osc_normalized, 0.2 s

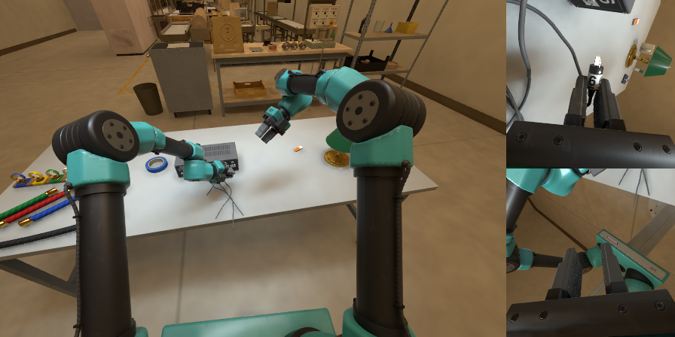R 642 -94 1107, -36 71 -61, 5 -64 -77, 27. L 690 48 878, 45 -70 -55, 18 -53 83, 12. Camera 52 -7 1506, 72 -6 -69, -9 -100 0

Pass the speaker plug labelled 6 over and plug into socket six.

[0.000, 0.001, 0.000, 0.000, 0.000, 0.000, 0.44, 0.040, -0.037, -0.049, 0.204, 0.028, -0.066, 0.99]
